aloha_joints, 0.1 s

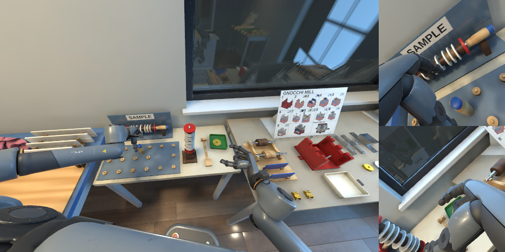R joints -27 46 -31 133 -29 -22 137, 433 -115 228, 43 84 -33, 86 -49 -13, 50, tips 16 1 123, 28 91 125, 6 44 74, -13 40 66. L joints 21 88 -59 120 21 -48 93, 508 371 131, 1 0 -100, -94 -35 -1, 96, tips 17 13 122, 29 -106 123, 6 -106 125, -13 -40 66. Torso joints 728. Head 8 47. Camera 129 12 715, 67 10 -73, 15 -99 0
[0.363, 1.541, -1.035, 2.086, 0.363, -0.845, 1.619, 1.00, 0.017, 0.013, 0.122, 0.029, -0.106, 0.123, 0.006, -0.106, 0.125, -0.013, -0.040, 0.066, -0.474, 0.803, -0.535, 2.324, -0.500, -0.383, 2.398, 0.52, 0.016, 0.001, 0.123, 0.028, 0.091, 0.125, 0.006, 0.044, 0.074, -0.013, 0.040, 0.066, 0.728, 0.148, 0.822]

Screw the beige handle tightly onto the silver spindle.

[0.352, 1.511, -1.040, 2.058, 0.338, -0.836, 1.626, 0.94, 0.017, 0.002, 0.124, 0.029, -0.098, 0.125, 0.006, -0.102, 0.125, -0.013, -0.040, 0.066, -0.473, 0.803, -0.536, 2.324, -0.500, -0.385, 2.398, 0.52, 0.016, 0.001, 0.123, 0.028, 0.091, 0.125, 0.006, 0.044, 0.074, -0.013, 0.040, 0.066, 0.728, 0.147, 0.823]
